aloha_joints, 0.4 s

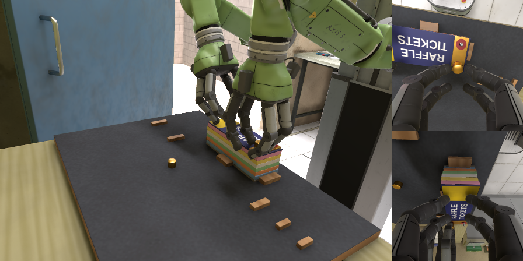R joints -11 -8 48 72 164 131 -30, 474 10 999, -3 51 -86, -100 -5 0, 24, tips 18 -20 147, 18 21 146, -18 20 147, -18 -20 147. L joints -9 -4 53 65 119 149 45, 508 129 994, 0 0 -100, -13 99 0, 19, tips 19 18 147, 18 -17 146, -18 -17 147, -18 17 146. Torso joints 825. Base. Camera 838 465 1235, -48 -76 -43, -86 51 6
[-0.161, -0.075, 0.918, 1.137, 2.070, 2.608, 0.792, 0.15, 0.019, 0.018, 0.147, 0.018, -0.017, 0.146, -0.018, -0.017, 0.147, -0.018, 0.017, 0.146, -0.196, -0.147, 0.832, 1.262, 2.854, 2.292, -0.523, 0.19, 0.018, -0.020, 0.147, 0.018, 0.021, 0.146, -0.018, 0.020, 0.147, -0.018, -0.020, 0.147, 0.825, 0.000, 0.000, 0.000]

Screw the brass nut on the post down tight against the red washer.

[-0.132, -0.035, 0.758, 1.318, 1.926, 2.774, 1.556, 0.08, 0.019, 0.013, 0.147, 0.018, -0.012, 0.146, -0.018, -0.011, 0.147, -0.018, 0.013, 0.147, -0.195, -0.148, 0.822, 1.258, 2.863, 2.280, -0.522, 0.23, 0.018, -0.021, 0.147, 0.018, 0.026, 0.148, -0.018, 0.020, 0.147, -0.018, -0.020, 0.147, 0.824, 0.000, 0.000, 0.000]
